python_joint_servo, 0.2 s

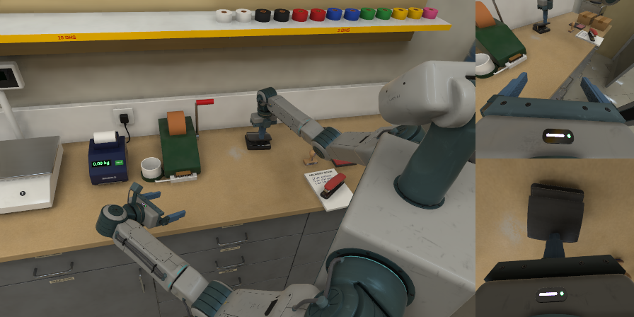R joints 39 37 48 -152 93 17, 617 -642 76, -1 0 -100, -65 -76 1, 0. L joints 35 -8 66 60 -102 100, 643 -25 175, -17 -89 -42, -98 17 4, 110. Torso joints 911. Camera 142 498 1010, 34 -67 -66, -86 -51 7
right.servo_j([0.673, 0.646, 0.838, -2.654, 1.620, 0.290])
right.gripper.move(0.000)
left.servo_j([0.614, -0.138, 1.159, 1.049, -1.778, 1.743])
left.gripper.move(0.110)
torso.move(0.911)

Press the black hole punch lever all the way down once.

right.servo_j([0.671, 0.640, 0.815, -2.658, 1.597, 0.284])
left.servo_j([0.617, -0.140, 1.153, 1.047, -1.776, 1.741])
